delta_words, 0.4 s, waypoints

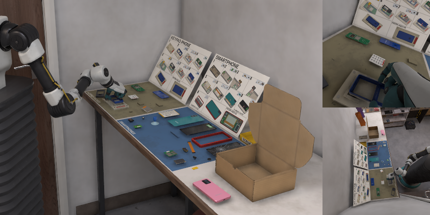R -229 930 2387, -15 94 30, 89 0 46, 27, tips 16 19 107, 16 76 107, 7 45 63, -10 42 56, -22 42 51. Base. Camera 956, 0 38 93, 100 -1 0

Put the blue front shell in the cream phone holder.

R left 1 down 8 away 2 tipaway 0 close 15t500505499i500495498m500500500r499500501l501499501 B500500500
